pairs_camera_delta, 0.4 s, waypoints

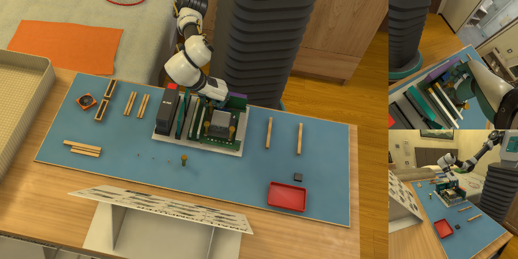R 56 -83 1279, -4 56 83, 98 -14 14, 21, tips 15 29 124, 24 65 125, 7 65 125, -10 40 66, -21 39 59. Base. Camera 1113, 5 -55 -83

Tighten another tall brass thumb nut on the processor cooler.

position x=-1 y=-1 z=+1 rotation rx=+0.1 ry=+0.4 rz=+0.6 grip=-8 thumb thumb_x=+0 thumb_y=+5 thumb_z=+0 index index_x=+0 index_y=-4 index_z=+0 middle middle_x=+0 middle_y=-4 middle_z=+0 ring ring_x=+0 ring_y=+0 ring_z=+0 little little_x=+0 little_y=+0 little_z=+0 | base forward=+0 left=+0 turn_left=+0.0
